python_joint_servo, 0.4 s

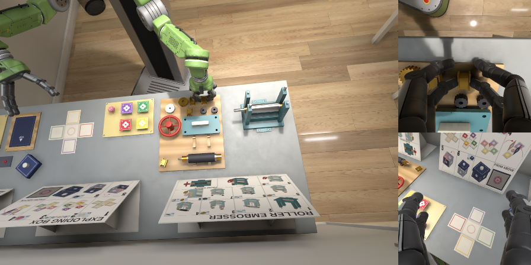R joints -2 -30 77 73 62 -94 77, 566 -46 265, 55 56 -62, 74 -67 5, 126, tips 18 -74 147, 18 74 147, -18 74 147, -18 -74 147. L joints 54 -29 53 78 135 128 11, 273 461 27, 0 0 -100, -35 94 0, 30, tips 19 23 147, 18 -23 146, -18 -17 146, -18 16 146. Torso joints 751. Base. Camera 711 693 918, -29 -21 -94, -31 94 -12
right.servo_j([-0.031, -0.523, 1.343, 1.266, 1.081, -1.649, 1.348])
right.gripper.move(0.126)
right.move_thumb(0.018, -0.074, 0.147)
right.move_index(0.018, 0.074, 0.147)
right.move_middle(-0.018, 0.074, 0.147)
right.move_ring(-0.018, -0.074, 0.147)
left.servo_j([0.941, -0.507, 0.922, 1.367, 2.350, 2.228, 0.189])
left.gripper.move(0.030)
left.move_thumb(0.019, 0.023, 0.147)
left.move_index(0.018, -0.023, 0.146)
left.move_middle(-0.018, -0.017, 0.146)
left.move_ring(-0.018, 0.016, 0.146)
torso.move(0.751)
base.move(0.000, 0.000, 0.000)

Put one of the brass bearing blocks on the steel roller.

left.servo_j([0.945, -0.580, 1.144, 1.356, 2.178, 2.477, 0.014])
left.move_thumb(0.018, 0.023, 0.146)
left.move_middle(-0.018, 0.000, 0.138)
left.move_ring(-0.018, -0.001, 0.138)
